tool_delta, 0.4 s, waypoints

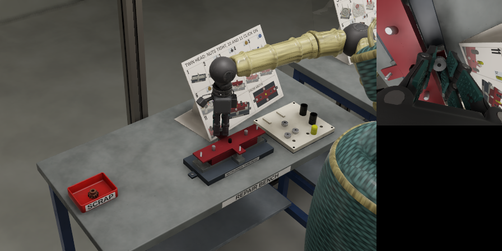R 110 1113 1454, 0 100 1, -3 -1 100, 20. Base. Camera 1211, 0 60 80, 100 0 0

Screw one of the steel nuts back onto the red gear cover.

R500499506500500500480 B500500500
